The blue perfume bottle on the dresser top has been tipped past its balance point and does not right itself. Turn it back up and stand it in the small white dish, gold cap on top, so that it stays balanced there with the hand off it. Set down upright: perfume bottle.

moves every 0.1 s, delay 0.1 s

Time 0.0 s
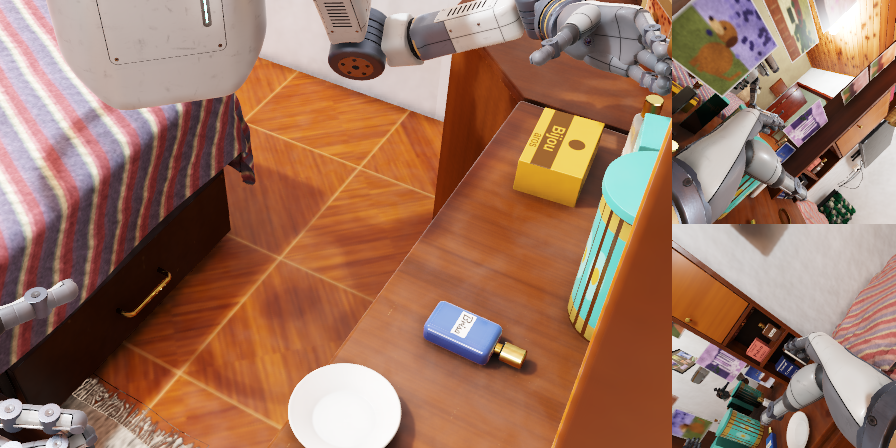C545 R454618336596499528528502404096t515488623i521606624m504606625r487607622l472604602e394648407 L566615424457486411411526538096t515512623i521394624m504394625r487393622l472396602e509659498

hold
L500500499500500499500
L499499498501501498500t500499500i500501500m500501500r500501500
L497498496502502496500
L495497494503503493500r500501500l500501500
L493496491504505489500m500501500r500501500l500501501
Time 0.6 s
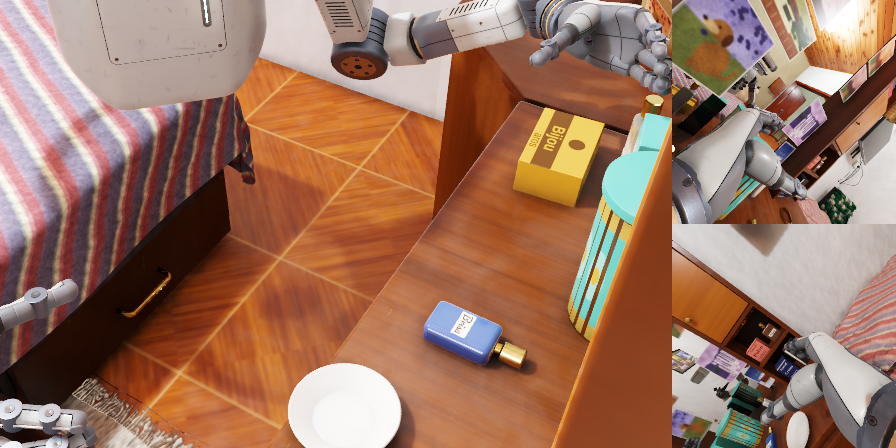C545 R454618336596499528528502404096t515488623i521606624m504606625r487607622l472604602e394648407 L565615423455490411413529540096t515511623i521396624m504395625r487394622l472396602e511658498

L491495488506506487500t500498501i500502501m500503500r500502500l500502501
L490494486507507486500t500499501i500501501m500502500
L489494485507508484500t500498501i500502501m500502500r500502500
L490494485507508484500
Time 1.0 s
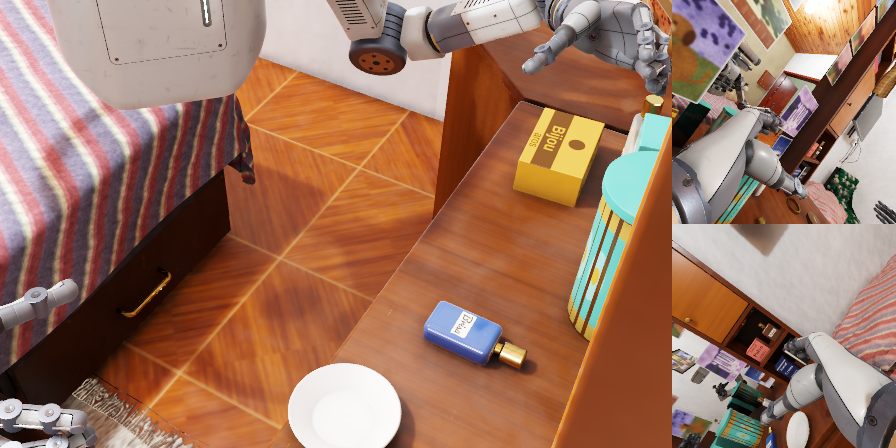C545 R454618336596499528528502404096t515488623i521606624m504606625r487607622l472604602e394648407 L561613417446507416425541552096t515510624i521396625m504397625r488396622l472398603e520655498

L489494486506507484500t500498500m500501500r500501500l500498499
L488494485506507484500t500496501r500501500l500501501
L488494485507507484500t500491502i500502501m500502500r500502500l500502501
L489495485507507484500t500499501i500499500m500501500
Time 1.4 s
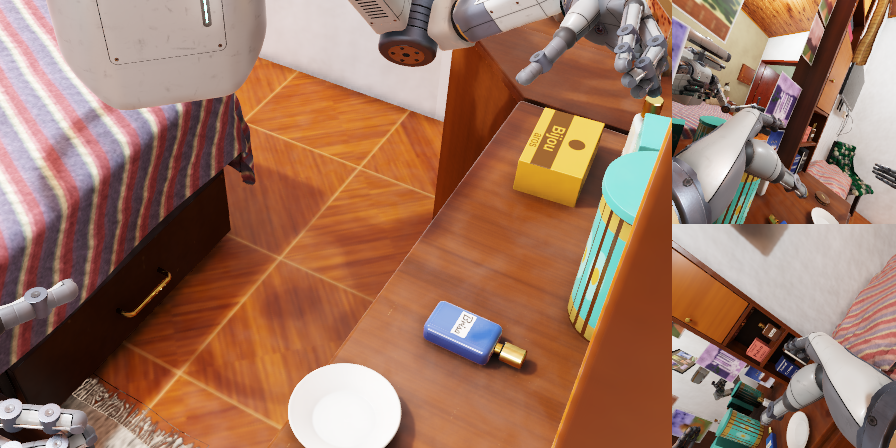C545 R454618336596499528528502404096t515488623i521606624m504606625r487607622l472604602e394648407 L556612411441529424443552564094t515507624i521398625m504398625r488398622l472398603e531650497

L489496485507507484500t500496501i500502500m500502500r500502500l500502501
L489500485507508484500t500502499i500502500m500502500l500499500
L489504486507507484500t500497500r500502500l500501501
L489509487506507484500t500501499i500498499m500502500
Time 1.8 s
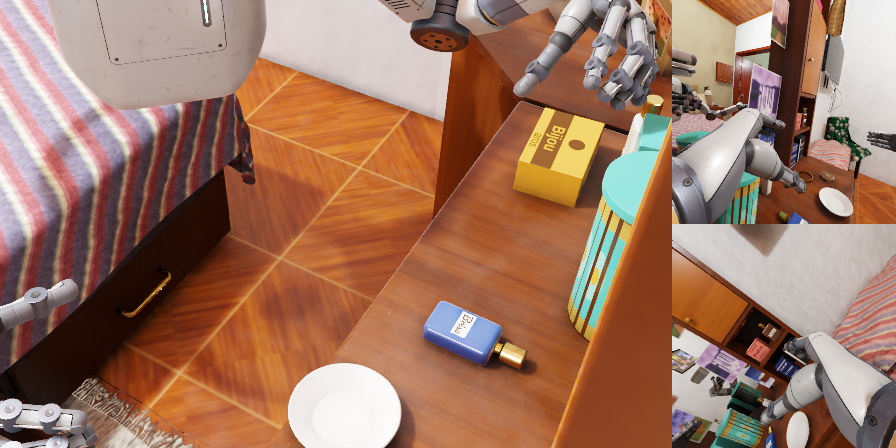C545 R454618336596499528528502404096t515488623i521606624m504606625r487607622l472604602e394648407 L551612405443551435464556575087t515504625i521404627m504400625r488400622l472399604e540643494

L490513488506507484500t500500499m500502500r500502500l500503501
L491517488507508484500i500496498m500502500
L490519488507508484500t500500499m500502500r500502500l500501501
L490521488507507484500e512486499
